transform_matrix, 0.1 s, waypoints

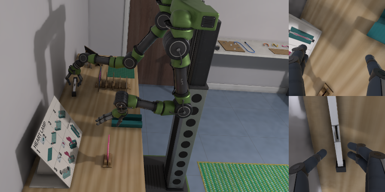R 688 -349 62, 7 1 -100, -99 -8 -7, 46, tips 0 -32 146, 12 32 147, -12 31 147. L 398 165 99, 56 -14 -82, -78 -43 -46, 126, tips 0 75 145, 12 -74 147, -12 -74 147. Base. Camera 345 1438 1098, -10 -85 -53, -99 5 10
right matrix: 0.084 -0.994 0.066 0.688 -0.996 -0.084 0.007 -0.349 -0.001 -0.066 -0.998 0.062; gripper: 0.046; thumb: 0.000 -0.032 0.146; index: 0.012 0.032 0.147; middle: -0.012 0.031 0.147
left matrix: 0.292 -0.778 0.557 0.398 -0.891 -0.433 -0.137 0.165 0.348 -0.456 -0.819 0.099; gripper: 0.126; thumb: 0.000 0.075 0.145; index: 0.012 -0.074 0.147; middle: -0.012 -0.074 0.147
base: 0.000 0.000 0.000

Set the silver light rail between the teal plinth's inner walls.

right matrix: 0.086 -0.996 0.008 0.687 -0.996 -0.086 0.002 -0.348 -0.002 -0.008 -1.000 0.066
left matrix: 0.283 -0.777 0.562 0.397 -0.891 -0.430 -0.146 0.165 0.355 -0.459 -0.814 0.099
